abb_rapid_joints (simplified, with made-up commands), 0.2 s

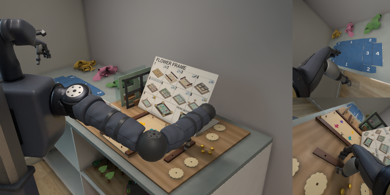R joints 109 122 -111 91 116 -83 -86, 230 -586 43, -1 0 -100, 59 81 0, 33, tips 15 22 124, 23 71 126, 6 71 125, -10 40 66, -21 39 60. L joints 90 43 -59 97 64 -97 45, 595 216 300, 0 0 -100, -100 0 0, 96, tips 15 12 123, 21 -106 124, 4 -106 125, -13 -107 122, -28 -104 102. Torso joints 623. Base. Camera -721 -634 748, 88 18 -44, 18 -98 -5
T_ROB_R: MoveAbsJ [109.4,122.4,-110.8,91.5,116.5,-82.6,-86.4], v10, fine, tool0;
T_ROB_R: g_MoveTo 33.5;
T_ROB_R: Set_thumb [15.3,22.4,124.3];
T_ROB_R: Set_index [23.5,70.6,125.6];
T_ROB_R: Set_middle [6.3,71.1,125.0];
T_ROB_R: Set_ring [-9.5,40.4,66.0];
T_ROB_R: Set_little [-21.1,38.6,59.9];
T_ROB_L: MoveAbsJ [90.2,42.9,-58.9,96.8,64.5,-96.7,45.1], v10, fine, tool0;
T_ROB_L: g_MoveTo 96.0;
T_ROB_L: Set_thumb [15.1,12.0,123.1];
T_ROB_L: Set_index [21.1,-105.6,124.2];
T_ROB_L: Set_middle [4.0,-106.2,125.3];
T_ROB_L: Set_ring [-12.5,-106.9,121.5];
T_ROB_L: Set_little [-28.1,-104.4,102.2];
Set_torso [622.8];
Set_base [0.0,0.0,0.0];

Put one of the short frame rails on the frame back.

T_ROB_R: MoveAbsJ [109.8,122.1,-113.3,90.9,116.5,-80.8,-87.5], v80, fine, tool0;
T_ROB_R: g_MoveTo 33.7;
T_ROB_R: Set_thumb [15.5,21.6,124.8];
T_ROB_R: Set_ring [-9.6,40.4,66.2];
T_ROB_R: Set_little [-20.8,38.6,59.9];
T_ROB_L: MoveAbsJ [90.2,42.9,-58.9,96.9,64.5,-96.7,45.1], v10, fine, tool0;
